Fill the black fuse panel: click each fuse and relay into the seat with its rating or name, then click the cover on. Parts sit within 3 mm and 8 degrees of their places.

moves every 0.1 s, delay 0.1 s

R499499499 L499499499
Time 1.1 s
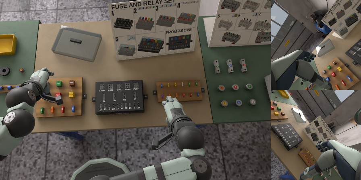C572 R527680285500600499487501599081t513490603i518589604m503590605r489590602e479629229 L422678311500600500514500401081t513510603i518411604m503411605r489410602e387637233

B501496499
B505487497
B510475493
B515462490
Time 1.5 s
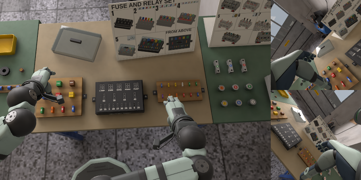C572 R529679285500600499487501599081t513490603i518589604m503590605r489590602e481629230 L425678313500600500514500401081t513510603i518411604m503411605r489410602e389637234

B519452488
B521445486
L503500499 B522444485
B522443485
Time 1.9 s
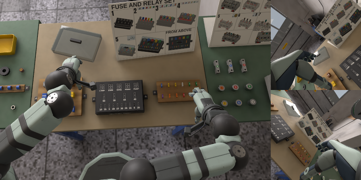C572 R554680294499600499491501600081t513490603i518589604m503590605r489590602e501629238 L451679325499600500510500400081t513510603i518411604m503411605r489410602e409637246

B520448486
B517453488
B514463490
B510475493
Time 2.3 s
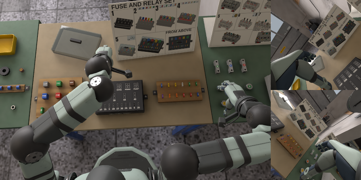C572 R578680300499600499495501600081t513490603i518589604m503590605r489590602e523629247 L476679335499600500506500400081t513510603i518411604m503411605r489410602e431637258

B505489497
hold
hold
hold
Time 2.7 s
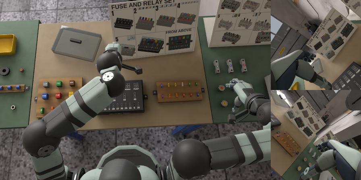C572 R582680301499600499496501600081t513490603i518589604m503590605r489590602e530629249 L481678337500600500505500400081t513510603i518411604m503411605r489410602e438637262

hold
hold
hold
hold
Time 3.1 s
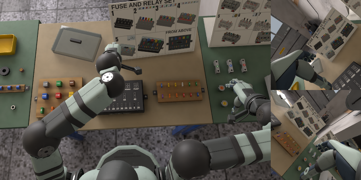C572 R583680301499600499496501600081t513490603i518589604m503590605r489590602e530629249 L481679337499600500505500400081t513510603i518411604m503411605r489410602e439637262

hold
R498499498 L498499498
Rr500496501
Ri501500500m501500500r500476499
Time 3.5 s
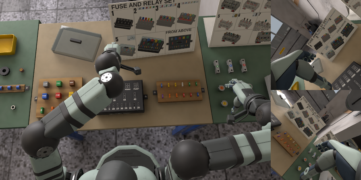C572 R582680301500600499496501600081t513490603i518589604m503590605r489590602e530629249 L481678336500600500505500400081t513510603i518411604m503411605r489410602e439637262

Ri502500500r501449481
Rm502500500r502450459
Rr503470459
Rr502492471
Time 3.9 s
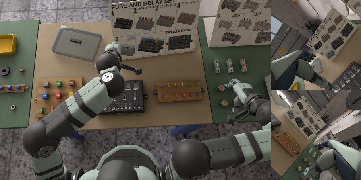C572 R583680301499600499496501600081t513490603i520589604m505590605r491536575e530629249 L481679337499600500505500400081t513510603i518411604m503411605r489410602e439637262

hold
Rr500500495
R499499499
Rr500500499 Lr500504501
Li501500500m501500500r500524499
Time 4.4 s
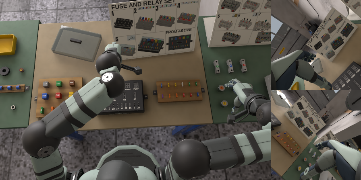C572 R583680301499600499496501600081t513489603i520589604m505590605r492534556e530629249 L481678337499600500505500400081t513510603i518411604m503411605r489410602e439637262

Li502500500r501551481
Lm502500500r502550460
Lr503531456
hold
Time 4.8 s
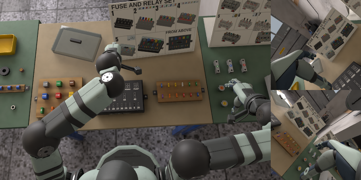C572 R583680301499600499496501600081t513489603i520589604m505590605r492534556e530629249 L481678337499600500505500400081t513510603i519411604m504411605r490458586e439637262

hold
Lr500500496
R498501500500499500500t500503501i500495501m500497500 L496501499t500497501i500505501m500503500
R495506503500495500500t500506501i500491501m500494500e504499498 L491504499t500494501i500509501m500506500
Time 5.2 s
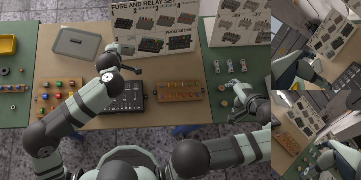C572 R583680301499600499496501600081t513489603i520589604m505590605r492534556e530629249 L481678337499600500505500400081t513511603i520411604m505411605r492467557e439637262

R490513508500490500500t500509501i500489501m500491500e507499498 L484509499t500491501i500511501m500509500
R486519512501485500500t500510501i500489500m500489500 L475514499t500490500i500511500m500511500
R484523515501482501500t500511500i500489500m500489500e514501506 L467518500t500489500i500511500m500511500
R484524516501481501500t500511500i500489500m500489500e516502507 L460522501t500489500i500511500m500511500
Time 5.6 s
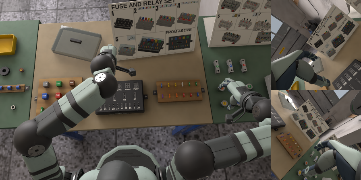C572 R579685304499600499482500598068t513498605i520577606m505581605r492534556e533629250 L475682337499600500505500400068t513502605i520423606m505419605r492467556e431637262

R484524515501481501500t500510500i500489500m500489500 L456525500t500489500i500511500m500511500
R484524515501481501500t500510500i500489500m500489500e516505514 L454526500t500489500i500504500m500511500
R484524515501482500500t500511500i500489500m500488500e517504512 L455526500t500496500i500504500m500505500
R483525515501481500500t500510500i500489500m500488500e516507515 L454526500t500497500m500504500
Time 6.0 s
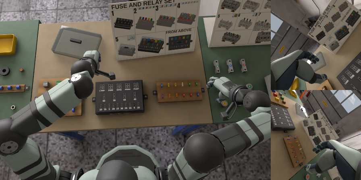C572 R573696311498600500456499590042t513510605i520563606m505567605r492534556e540631254 L458693337499600500505500400042t513489604i520435606m505433605r492467556e414639263

R483524515501481501500t500510500i500494500m500489500e517509518 L455526500m500501500
R484524516501482501500t500509500i500496500m500495500e520510516 L454526501t500488499i500506499m500506499r500499499
R485525516501481501500t500504500m500496500e519511518 L454526501t500499500i500501500m500501500r500499500
R484525515501481501500t500501499i500498499e519513519 L455526500t500499500i500499500
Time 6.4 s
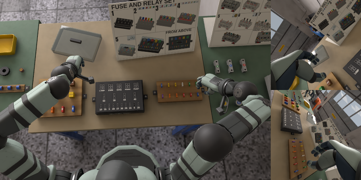C572 R566707319496600500433497574020t513522605i520554606m505554605r492534556e547634260 L439704338500600500505500400034t513485604i520438605m505437605r492466555e397646262

R484524515501481501500t501508497i500495498m500495498r500500499e518514519 L455526500t500503500
R484524516501482500500t500502500i501500500m500499500e515517522 L455526500501500500500
R484524516501481500500i500501501m500501500e514520524 L455526500t500501500
R484524515501481501500e516521522 L455526501
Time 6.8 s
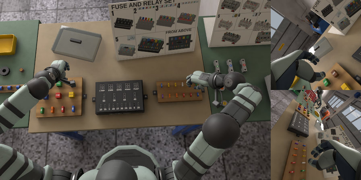C572 R559717326495600500415496553010t513528603i520550604m505551604r492534555e554640268 L419715338500600500505500400034t513483604i520437605m505437605r492466555e383654258

R485525515501481501500e516523523 L455526501r500501500
R486525515501482501500r500500501e514525523 L456526500
R486526514501482501500e513528522 L457526500
R487527513502481501500e511531523 L459526500
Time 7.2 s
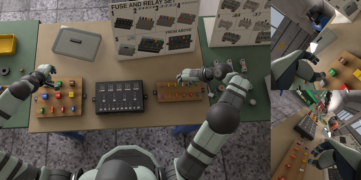C572 R553728333494600500404494528014t513526605i520552606m505553605r492534555e560649278 L401727339500600500505500400034t513484604i520437605m505437605r492466556e372664254

R489527511502482501500 L466525500
R492527508501483501500 L476523500
R496523504501487501500 L487518500
R499512501501493500500 L495509499
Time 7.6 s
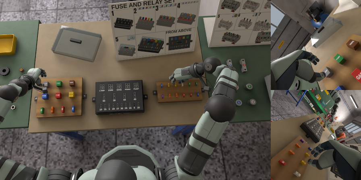C572 R548740338493600500400493501014t513526605i520552606m505553605r492534556e564662287 L386738339500600500505500400034t513484604i520437605m505437605r492467555e366673251

L499501498
R500499498500500500500
R500499498
hold
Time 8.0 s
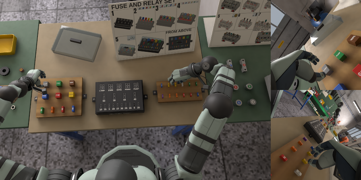C572 R548743338493600500400493495014t513526605i520552606m505553605r492534556e564665289 L385740339500600500505500400034t513484604i520437605m505437605r492467555e366674250

hold
hold
R500498498 L501499499
L502498498
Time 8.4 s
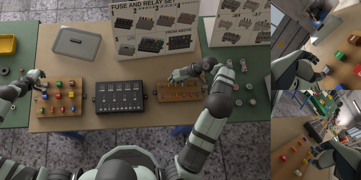C572 R548743338492600500400492495014t513526605i520552606m505553605r492534556e564665289 L385740339500600500505500400034t513484604i520437605m505437605r492467555e366674250

R500499498
hold
hold
R502504499
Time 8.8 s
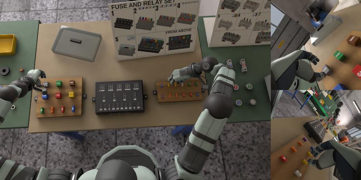C572 R548743338492600500400492495014t513526605i520552606m505553605r492534556e564665289 L385740339500600500505500400034t513484604i520437605m505437605r492467555e366674250

R504509499499500500500
R504512500
R503513500
R501511499
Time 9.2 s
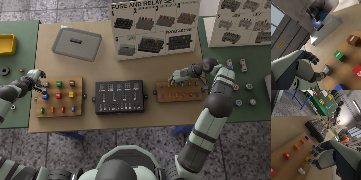C572 R549747338493600499400492495014t513526605i520552606m505553605r492534556e565668290 L385740339500600500505500400034t513484604i520437605m505437605r492467555e366674250

R501509499
R500505499
R500503499 L500499499
hold
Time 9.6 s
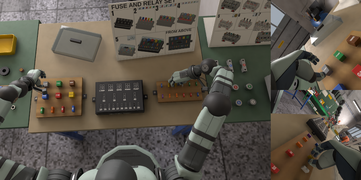C572 R549750338493600499400492495014t513526605i520552606m505553605r492534556e565670291 L385740339500600500505500400034t513484604i520437605m505437605r492467555e366674250

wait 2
R500500498
Rt500502500i500497500m500498500
Rt500506500i500494500m500495500
Ri500494500
Rt500506500i500493500m500495500
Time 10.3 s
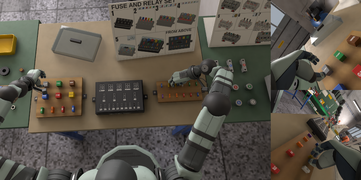C572 R549751338493600499400493495011t513527605i520550606m505551605r492534556e565670291 L385740339500600500505500400034t513484604i520437605m505437605r492467555e366674250

Rt500505500i500494500m500495500
Rt500501500i500495499m500495500
Rt500504498m500499499
Rt501509496i499496498m500498498r500500498
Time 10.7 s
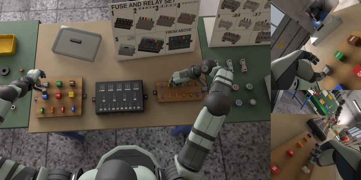C572 R549750338493600499400493495002t513530606i520544606m505546606r492534556e565670291 L385740339500600500505500400034t513484604i520437605m505437605r492467555e366674250

Rt501513495
R501496499r500500497
R501491499t501511497
R500483498t501510497i499496498m499498499r500500498
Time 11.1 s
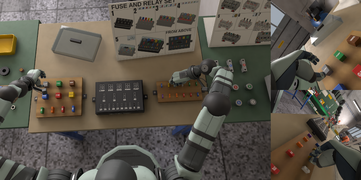C572 R549750338493600499400493495001t513531604i520543606m506546605r492534554e565670291 L385740339500600500505500400034t513484604i520437605m505437605r492467555e366674250

R497476497
R490470493i499497499r500500498
R482470488e489473488
R471478482
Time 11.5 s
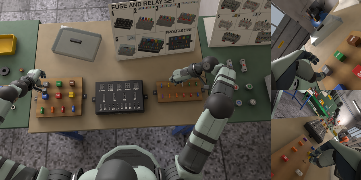C572 R547741337492600499400492495001t512531605i520542606m505547605r492534552e564664288 L385740339500600500505500400034t513484604i520437605m505437605r492467555e366674250

R462488477t503510497m500496498r500500498
R458496475
R458499475
R458500475r500501498
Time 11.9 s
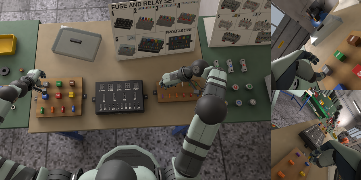C572 R533735329492600499400492495001t512531605i520543606m505547605r492534550e552651283 L385740339500600500505500400034t513484604i520437605m505437605r492467555e366674251

R458500475
R458501475 L501499499
R460502476
R467505480t503511497m500497499r500501499
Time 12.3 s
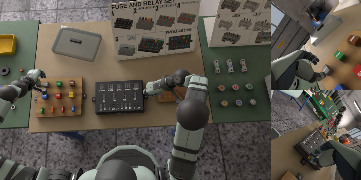C572 R514735319492600499400492495001t512531605i520543606m505546605r492535548e537644278 L385740339500600500505500400034t513484604i520437605m505437605r492467555e366674251

R475509484499500500500
R485512490
R493512494
R499508497
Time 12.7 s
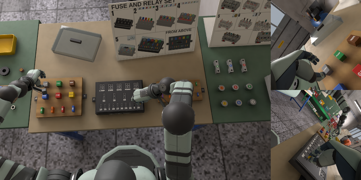C572 R503738313493600498400493495001t512531605i520543606m505547605r492536547e528643276 L385740339500600500505500400034t513484604i520437605m505437605r492467555e366674251

hold
R501499499
hold
hold
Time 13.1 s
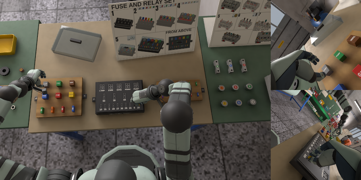C572 R502741312493600498400492495001t512531605i520543606m505547605r492536547e527644277 L385740339500600500505500400034t513484604i520437605m505437605r492467555e366674251

hold
hold
R502500500
hold
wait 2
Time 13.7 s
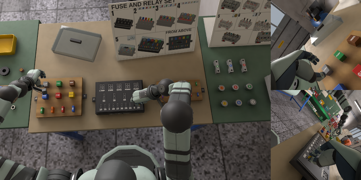C572 R502741313493600498400492495001t512531605i520543606m505547605r492536547e527644278 L385740339500600500505500400034t513484604i520437605m505437605r492467555e366674251

R500499499500507500500t504515494i499494497m499494497 L501501498
R499500500499512499500t505519492i498492496m499492496 L501504498
R499503499499510499500t505520492 L502505497
R500507499500504500500m500492496 L502505497499500499500
